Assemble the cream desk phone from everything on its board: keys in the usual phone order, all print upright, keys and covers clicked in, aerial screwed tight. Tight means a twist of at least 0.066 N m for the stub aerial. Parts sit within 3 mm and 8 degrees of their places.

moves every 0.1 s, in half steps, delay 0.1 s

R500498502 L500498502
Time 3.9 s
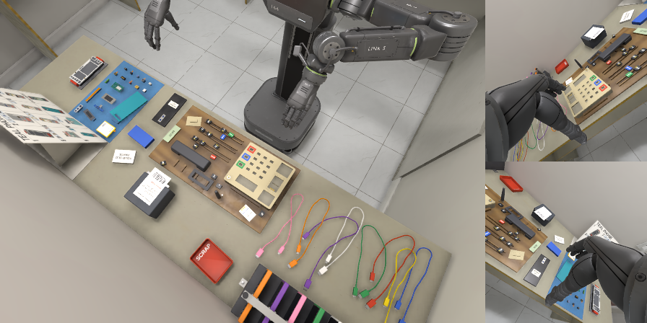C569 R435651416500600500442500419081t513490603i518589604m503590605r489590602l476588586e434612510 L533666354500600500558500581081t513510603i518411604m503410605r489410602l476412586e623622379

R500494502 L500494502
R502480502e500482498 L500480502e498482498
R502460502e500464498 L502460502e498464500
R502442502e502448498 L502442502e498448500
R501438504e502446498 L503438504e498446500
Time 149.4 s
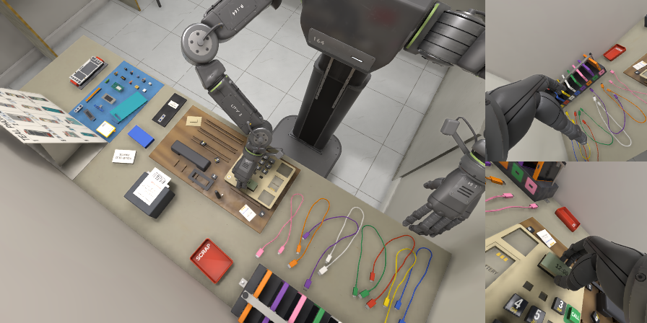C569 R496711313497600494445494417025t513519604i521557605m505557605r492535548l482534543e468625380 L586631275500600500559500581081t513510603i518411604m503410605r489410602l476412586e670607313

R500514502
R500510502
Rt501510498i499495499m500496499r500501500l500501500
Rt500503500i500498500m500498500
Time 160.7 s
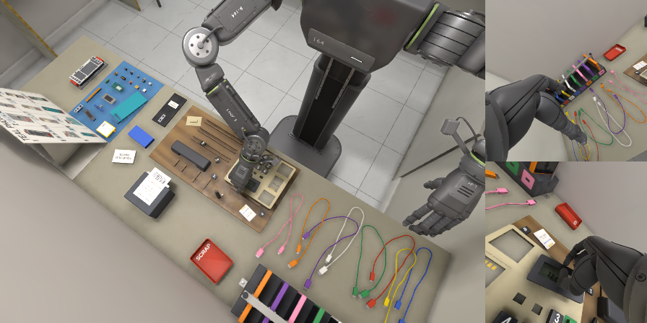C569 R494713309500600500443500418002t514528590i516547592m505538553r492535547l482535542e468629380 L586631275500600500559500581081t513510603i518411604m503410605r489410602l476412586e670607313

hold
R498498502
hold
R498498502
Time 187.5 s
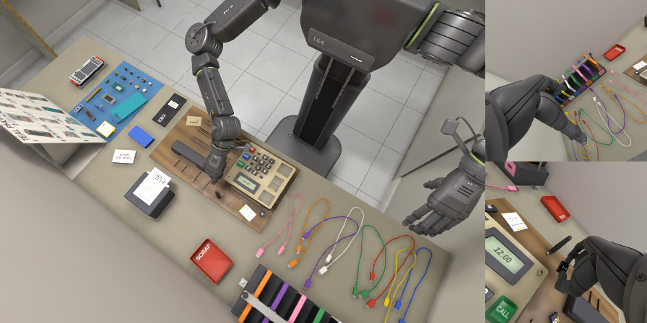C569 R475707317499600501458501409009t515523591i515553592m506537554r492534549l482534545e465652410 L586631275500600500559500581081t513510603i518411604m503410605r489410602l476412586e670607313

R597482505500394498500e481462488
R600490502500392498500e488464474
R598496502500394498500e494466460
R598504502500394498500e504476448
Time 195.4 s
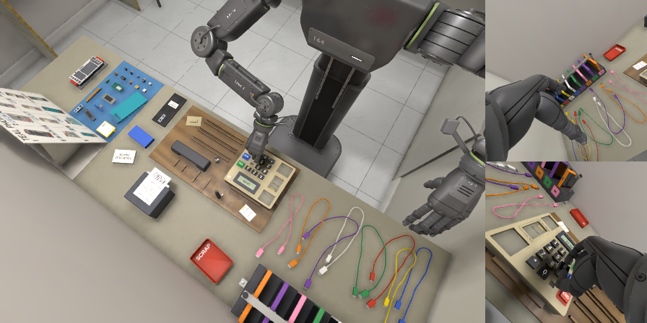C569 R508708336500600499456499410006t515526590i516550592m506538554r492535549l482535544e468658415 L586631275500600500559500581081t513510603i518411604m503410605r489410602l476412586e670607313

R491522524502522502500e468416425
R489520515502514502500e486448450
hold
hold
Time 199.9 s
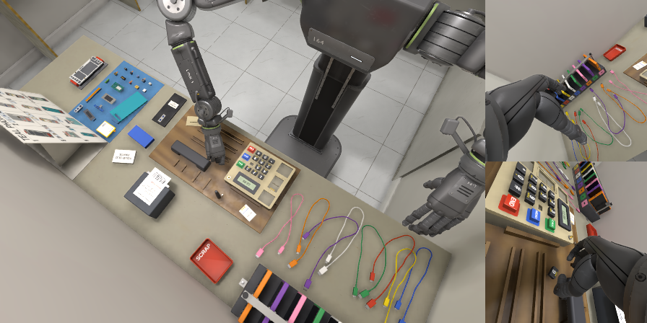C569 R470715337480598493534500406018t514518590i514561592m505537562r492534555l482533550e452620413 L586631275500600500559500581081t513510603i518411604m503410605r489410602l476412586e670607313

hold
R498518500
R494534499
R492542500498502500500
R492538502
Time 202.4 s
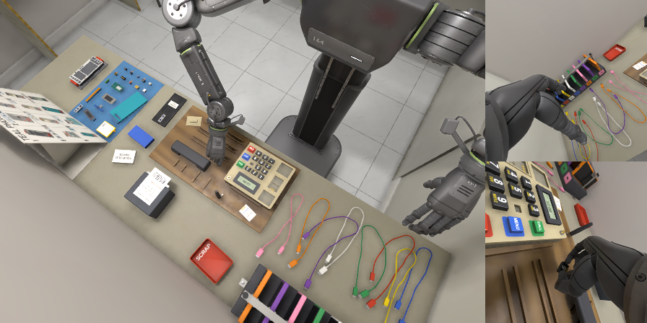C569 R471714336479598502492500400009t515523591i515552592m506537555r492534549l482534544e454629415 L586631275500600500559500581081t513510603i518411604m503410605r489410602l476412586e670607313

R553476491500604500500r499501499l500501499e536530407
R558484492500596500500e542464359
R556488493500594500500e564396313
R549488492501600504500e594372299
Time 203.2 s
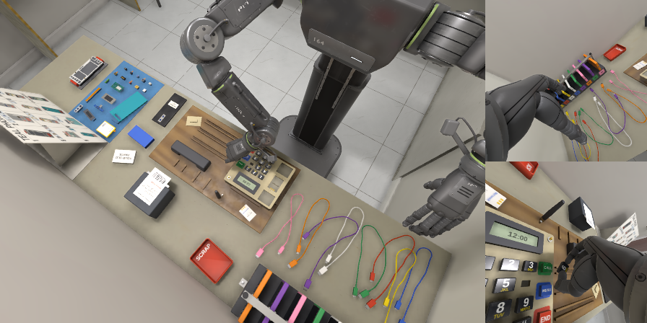C569 R489709333495598520404501470009t515523591i515552592m506537555r491535548l482535543e474615371 L586631275500600500559500581081t513510603i518411604m503410605r489410602l476412586e670607313

R554502493500608500500e590496439
R549506492500600500500e576506454
R540512494500582500500e555516470
R526518497500560500500e535524483
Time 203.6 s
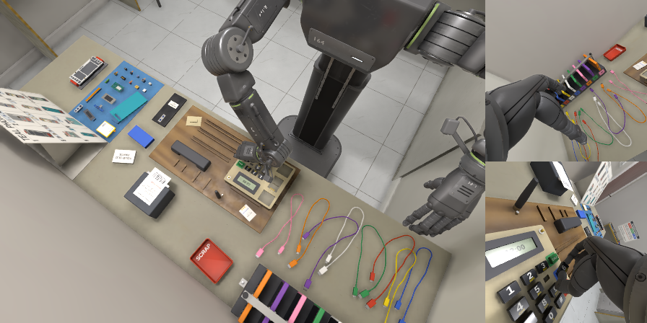C569 R498709332506598520405500532009t515523591i515552592m506537555r491535548l482535543e489612359 L586631275500600500559500581081t513510603i518411604m503410605r489410602l476412586e670607313

R512516500500536498500e517522492
R505512503
R500504502
hold
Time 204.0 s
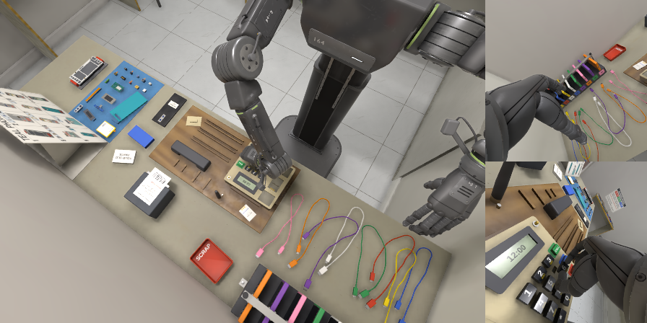C569 R502711331512598518418500557009t515523591i515552592m506537555r491535548l482535543e493615357 L586631275500600500559500581081t513510603i518411604m503410605r489410602l476412586e670607313

R500500502500500500500
hold
hold
hold
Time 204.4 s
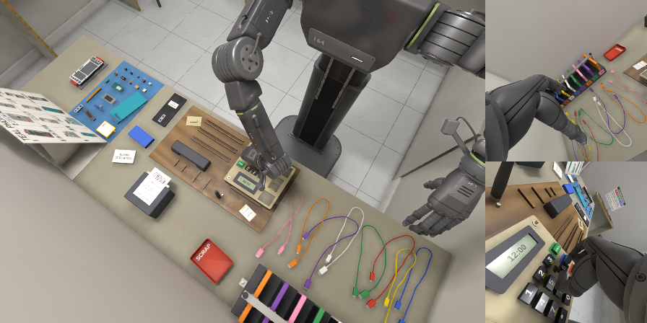C569 R502712331512598518418500557009t515523591i515552592m506537555r491535548l482535543e493615357 L586631275500600500559500581081t513510603i518411604m503410605r489410602l476412586e670607313

hold
R499498504
R497498505
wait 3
R498506502498498500500
R498514502
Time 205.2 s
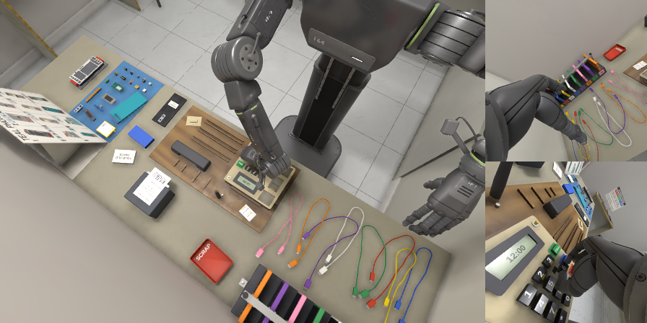C569 R501712331512598518418500557009t515523591i515552592m506537555r491535548l482535543e493615357 L586631275500600500559500581081t513510603i518411604m503410605r489410602l476412586e670607313

R498518502
R498516502
R498510502500498500500
R500506502t500503498i501496498
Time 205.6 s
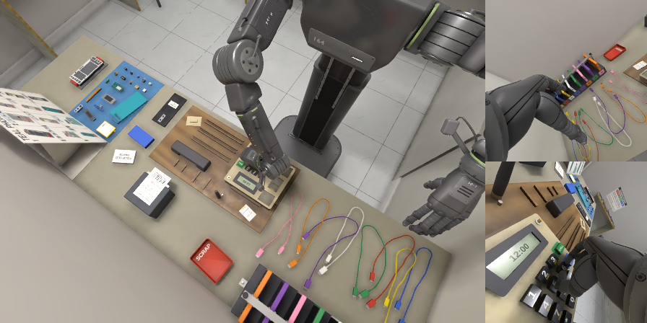C569 R501714331512598517417500556009t515523591i515552592m506537555r491535548l482535543e493617357 L586631275500600500559500581081t513510603i518411604m503410605r489410602l476412586e670607313

Rt500501499i500499499
Rt500499500i500501500
R499500504t500498500
Rt500497500i500502500
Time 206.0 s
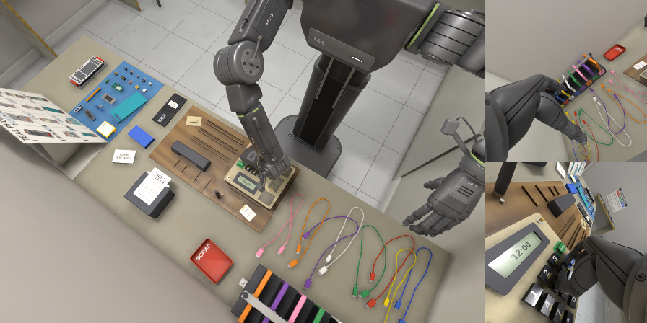C569 R501715331512598518417500556009t515523591i515553592m506537555r491535548l482535543e494618357 L586631275500600500559500581081t513510603i518411604m503410605r489410602l476412586e670607313

Rt500497500i500503500
Rt499496500i499504500
hold
hold
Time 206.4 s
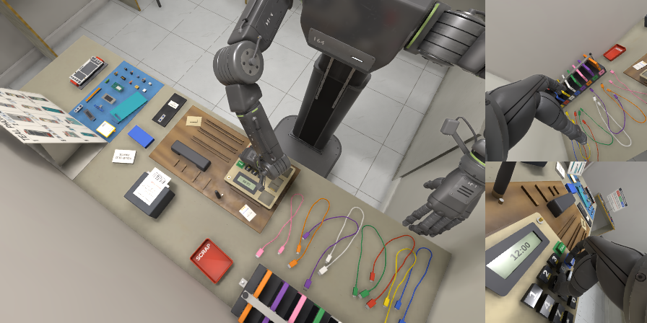C569 R501715331512598517417500556015t514519591i514557592m506537555r491535548l482535543e494618357 L586631275500600500559500581081t513510603i518411604m503410605r489410602l476412586e670607313

R500492502
R500486502t500503500i500496500m500500508r500499507l500498507
R500476502498494502500t501505500i501494500
R500474502498482502500t501505500e494480501
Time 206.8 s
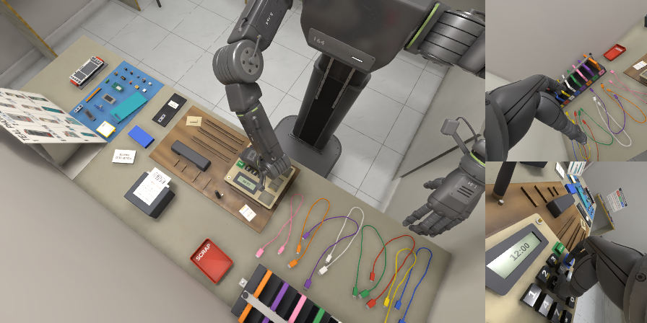C569 R501714331512598517417500556014t514519591i514555592m506536559r491534552l482533547e493617357 L586631275500600500559500581081t513510603i518411604m503410605r489410602l476412586e670607313

R502474502495460503500t501504500i501494500e487480505
R504480501492436502500t500503500i501494500e476486511
R508484498490412502500t500503500i501494500e469486517
R511486496488396502500t500503499i501494499e474482513
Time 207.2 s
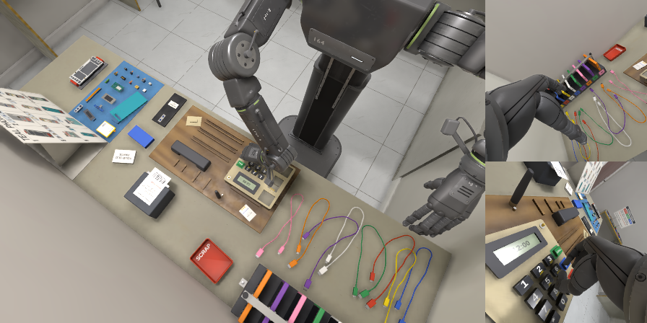C569 R501710331506598517406500533005t515525591i516548592m506537562r491534555l482533550e491614358 L586631275500600500559500581081t513510603i518411604m503410605r489410602l476412586e670607313

R515488493486388501500t500504500i501495499e482472510
R517492492485386497500i500497499e475470515
R517496492487386495500t500504500e447492531
R517498494488386492500t500505500e421516555 Le498498498
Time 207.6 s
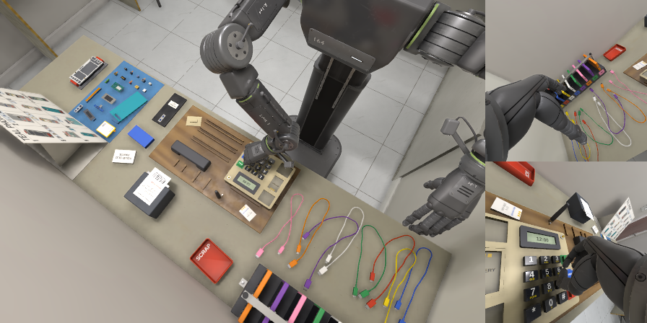C569 R503709329497599510404500471000t515528591i516543591m506537562r491534555l482533550e487610360 L586631275500600500559500581081t513510603i518411604m503410605r489410602l476412586e670607313

R515498493490388492500t500505500e403536577
R511500494490390490500t500505500e404544589
R507502494490404492500t500505500e413542591
R504504497492422491500t500502498i500497499m500500499l501500499e434538579
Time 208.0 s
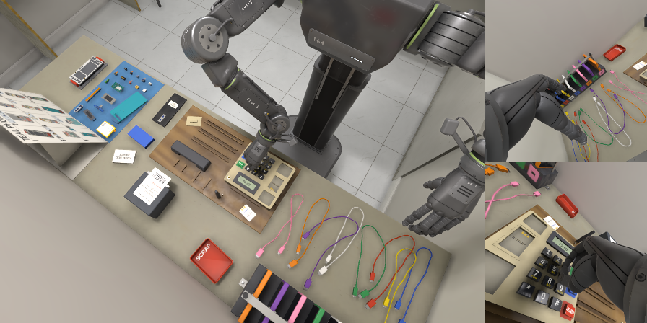C569 R506709327498600503441502419000t515533591i516543592m506537562r491534555l482533550e474613371 L586631275500600500559500581081t513510603i518411604m503410605r489410602l476412586e670607313

R502504500495450495500t500502498i501496498m500500497r500500498l501500498
hold
Rm500500497r500500498l500500498
Rr500500498l500500498
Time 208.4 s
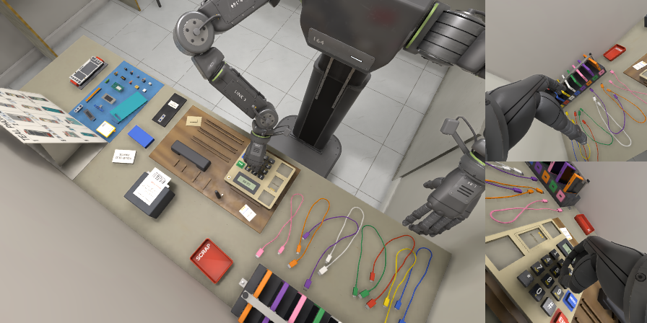C569 R507709327500600500467500406000t514533591i516542591m506537560r491534554l482533549e466617381 L586631275500600500559500581081t513510603i518411604m503410605r489410602l476412586e670607313

Rm500500498r500500498
Rl500501499
R505510513l500501499e493522514
R517526531i500498499e490556529
R520538539498502500500e491574535
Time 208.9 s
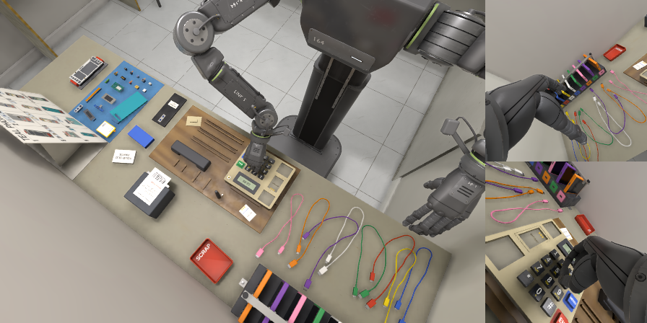C569 R507710327500600500467500406000t514533591i517542591m506537558r491534551l482534547e465618382 L586631275500600500559500581081t513510603i518411604m503410605r489410602l476412586e670607313

R517540531e496568529
R508538517e499556525
R501536506e503554524
R499534504t501503499i501497499e502546522
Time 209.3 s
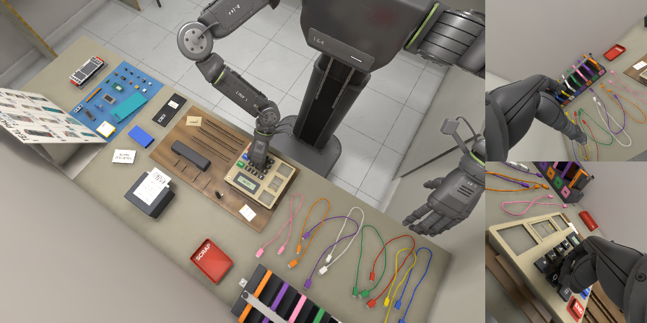C569 R510715331500600500466500406000t514533591i516542591m506537557r491534551l482534546e464629387 L586631275500600500559500581081t513510603i518411604m503410605r489410602l476412586e670607313

R499534504t501504499i501497499m500500499r500501498l501500499
R497520505i500496500m500500498l500500498
R499498504m500500498
R491486494m500500498r500501498
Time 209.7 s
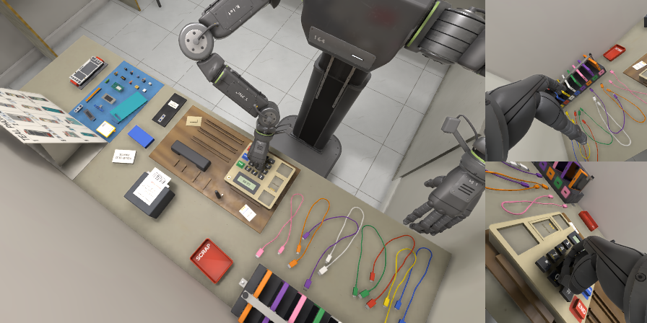C569 R510716331500600498466499406000t515533588i517542589m506537556r491535550l482534545e464633390 L586631276500600500559500581081t513510603i518411604m503410605r489410602l476412586e670607313

R476484474l500501499
R473490469e500480490
R483504477e504492489
R494520491e508506490
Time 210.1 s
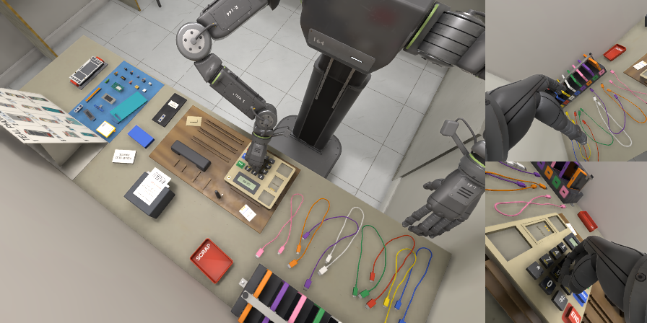C569 R508715329500600500466500406000t514533590i516541591m506537555r492536548l481535544e463631389 L586631275500600500559500581081t513510603i518411604m503410605r489410602l476412586e670607313

R498532498
R498534502
hold
R497520505
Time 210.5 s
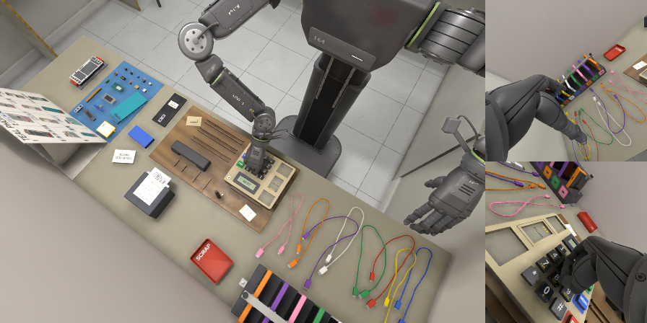C569 R507716326500600499466499406000t514533589i517541589m506537555r492536548l481535544e464632388 L587630276500600500559500581081t513510603i518411604m503410605r489410602l476412586e670607313

R497498505
R491486494
R478484474e498476490
R475490468
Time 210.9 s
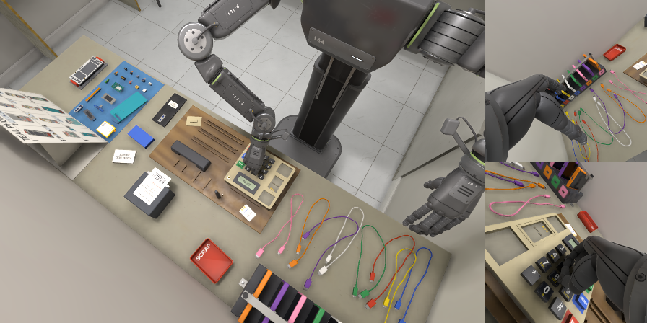C569 R506716326500600500466500406000t514533590i516541590m506537555r492536548l481535544e464631389 L586631275500600500559500581081t513510603i518411604m503410605r489410602l476412586e670607313

R483504477
R494520491
R498532498
R498534502
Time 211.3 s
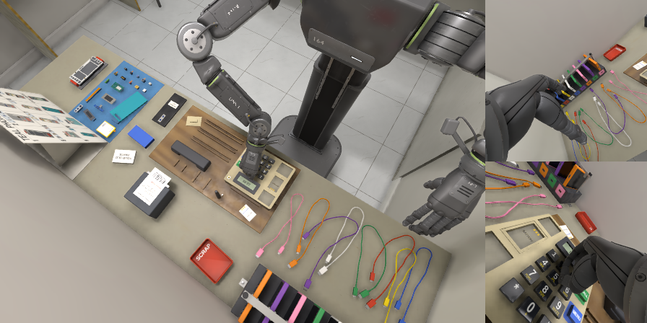C569 R503716322500600500466500406000t514533590i516541591m506537555r492536548l481535544e464630387 L586631275500600500559500581081t513510603i518411604m503410605r489410602l476412586e670607313

hold
R499518504
R499498504
R509486496
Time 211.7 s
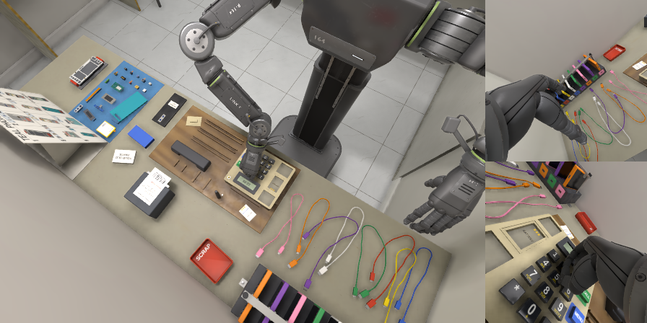C569 R503716321500600499466499406000t514533588i517541589m506537555r492536548l481535544e464631387 L586631276500600500559500581081t513510603i518411604m503410605r489410602l476412586e670607313

R533484481e517494472
R542490477e527500462
R534506485e525508470
R517520494
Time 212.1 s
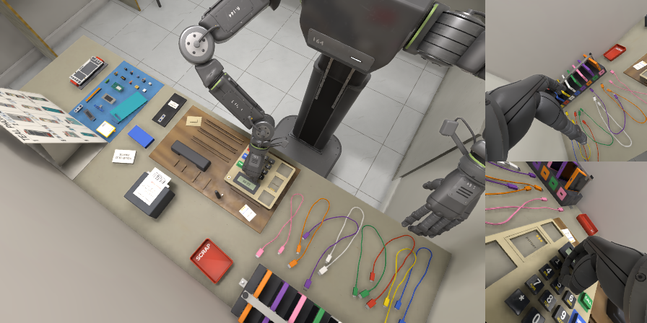C569 R505715319500600500466500406000t514533590i516541591m506537555r492536548l481535544e466630384 L586631275500600500559500581081t513510603i518411604m503410605r489410602l476412586e670607313

R504532499
R500534502
hold
R497518505
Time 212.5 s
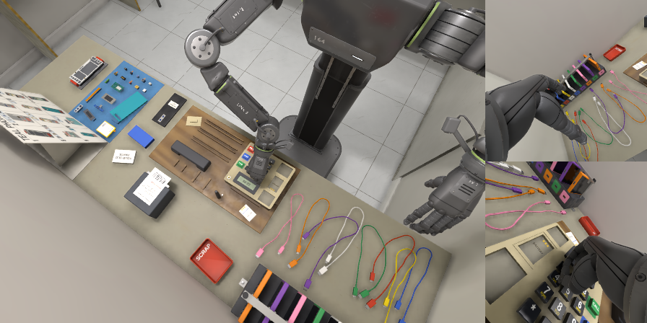C569 R509716318500600499466499406000t514533589i517541589m506537555r492536548l481535544e468632382 L586630276500600500559500581081t513510603i518411604m503410605r489410602l476412586e670606313

R499492504
R499480504
R498480502
hold
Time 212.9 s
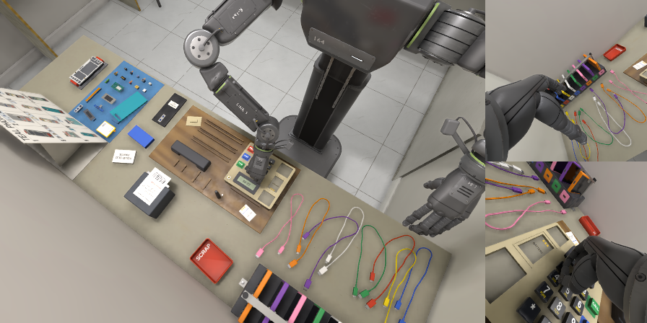C569 R509716317500600500466500406000t514533590i516541591m506537555r492536548l481535544e468632382 L586631275500600500559500581081t513510603i518411604m503410605r489410602l476412586e670607313

R499490506
Re499490496
hold
hold
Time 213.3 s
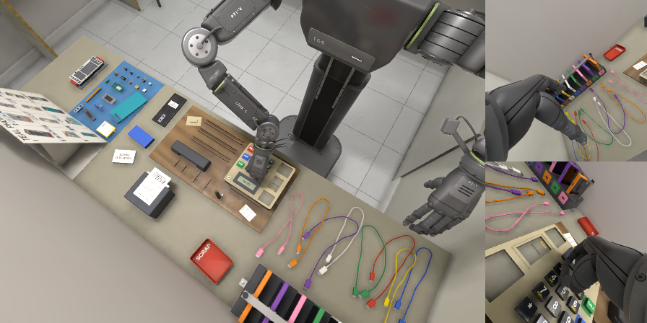C569 R509713318500600500466500406000t514533590i516541591m506537555r492536548l481535544e467630383 L586631275500600500559500581081t513510603i518411604m503410605r489410602l476412586e670607313

hold
R515500522500498500500t501503499i501498499r500500501l501499501
R526504538m500500501r500499501
R526514536t500502499i500499499m500500502r500499502l501499502
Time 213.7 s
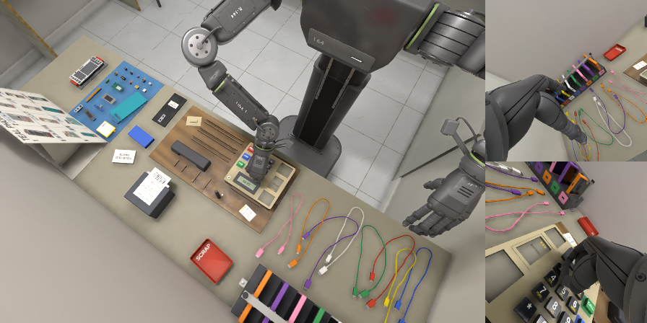C569 R509714318500600500466500406000t514533590i516541591m506537555r492536548l482535544e467630382 L586631275500600500559500581081t513510603i518411604m503410605r489410602l476412586e670607313

R515524522
R506530509
R501534504t501502499
R501534504t501504499i500497499
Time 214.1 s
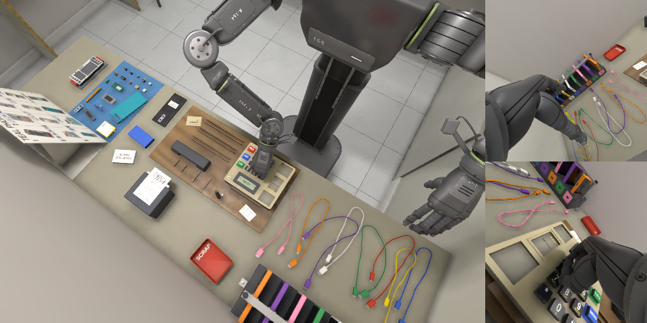C569 R512716322500600499467499406000t514533589i516542590m506537556r492535550l482534546e468633383 L586631275500600500559500581081t513510603i518411604m503410605r489410602l476412586e670607313

R499528504i501496500m500500499r500500499l500501499e507512496
R499508504r500501498e501496496
R502488508m500500498
R513484524
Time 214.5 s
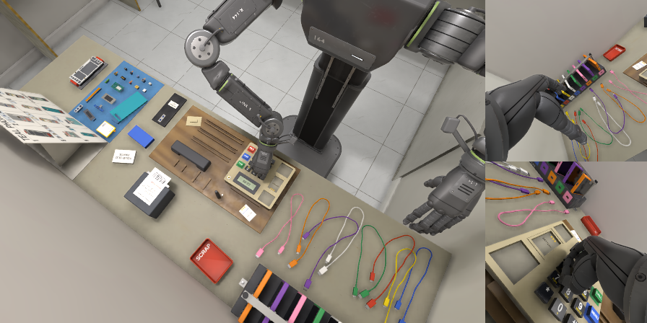C569 R512716322500600499466499406000t514533588i517542589m506537556r492535550l482534545e468633383 L586631276500600500559500581081t513510603i518411604m503410605r489410602l476412586e670607313

R524486538l500500499
R522498538500500500500
R515514525
R504528511e508516498
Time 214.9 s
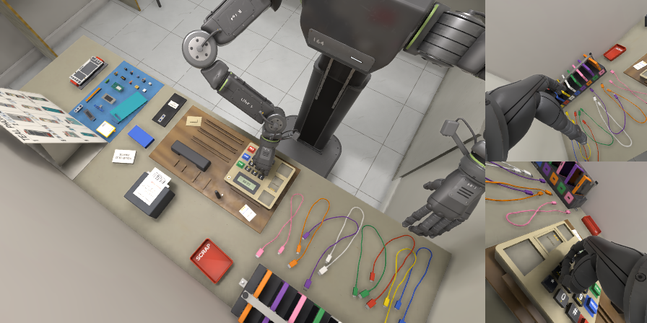C569 R515715326500600500467500406000t514533590i517541591m506537554r492536549l482535544e467633384 L586631275500600500559500581081t513510603i518411604m503410605r489410602l476412586e670607313

R500532502e509516496
R498534502e509516496
R499528504
R499508504
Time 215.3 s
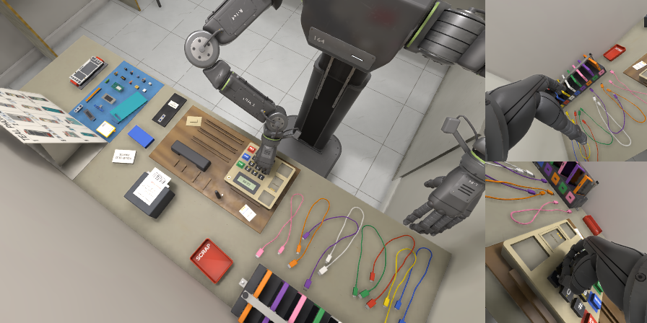C569 R516716327500600499467499406000t513533588i518541589m506537554r492536548l482535544e468634384 L586631276500600500559500581081t513510603i518411604m503410605r489410602l476412586e670607313

R502488508
R513484524
R522484538e497500505
R522498538e502506502
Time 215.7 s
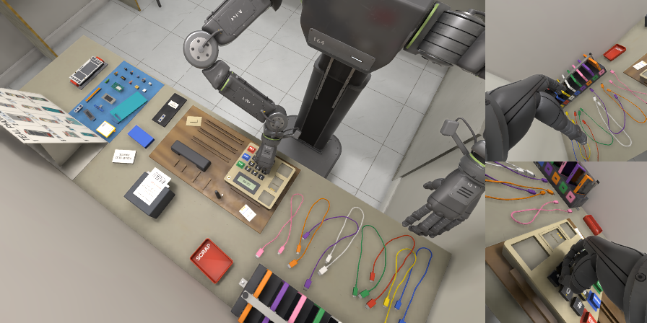C569 R516716328500600500467500406000t514533590i517541591m506537554r492536548l482535544e467634384 L586631275500600500559500581081t513510603i518411604m503410605r489410602l476412586e670607313

R513514526
R506528511
R500534502
R500532502
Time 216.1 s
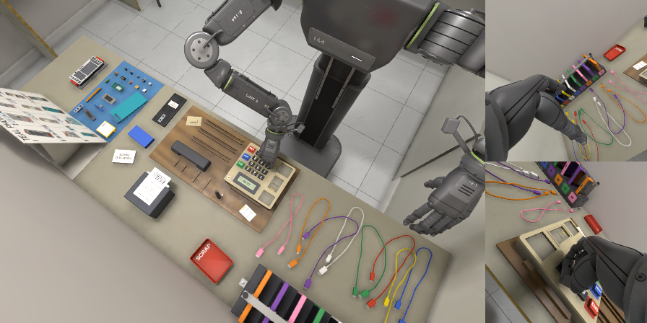C569 R519716332500600499467499406000t513534589i517541590m506537554r492536548l482535544e467635385 L586630276500600500559500581081t513510603i518411604m503410605r489410602l476412586e670607313

R498528502
R501508504
R497488507
R477484519e481480516
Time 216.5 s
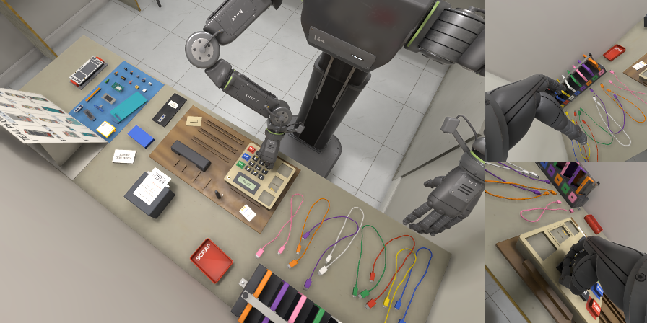C569 R519716332500600499467499406000t513533588i518541589m506537554r492536548l482535544e468636385 L586631276500600500559500581081t513510603i518411604m503410605r489410602l476412586e670606313

R459486529e470474531
R461496530
R476514521t502504498
R491528508
